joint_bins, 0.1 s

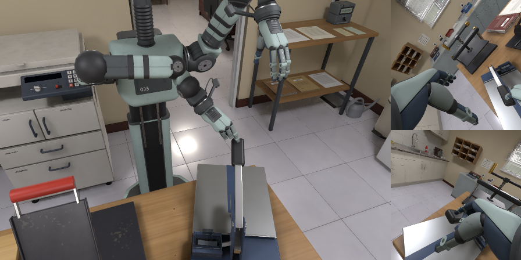R joints 118 2 82 99 54 17 7, 471 171 245, 0 46 -89, 98 19 10, 50, tips 12 -7 104, 12 75 107, 5 36 63, -9 33 55. L joints 160 22 50 69 77 -38 -49, 517 226 487, 0 0 -100, -100 0 0, 81, tips 13 10 103, 18 -89 104, 3 -89 105, -11 -90 102. Torso joints 782. Camera 1079 -166 812, -73 26 -63, 33 94 1

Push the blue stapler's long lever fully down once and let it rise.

132 130 128 120 128 122 123 160 128 128 128 128 129 127 128 128 128 128 128 128 128 128 128 128 128 128 128 255 128 128 128 128 128 128 128 128 128 128 128 128 128
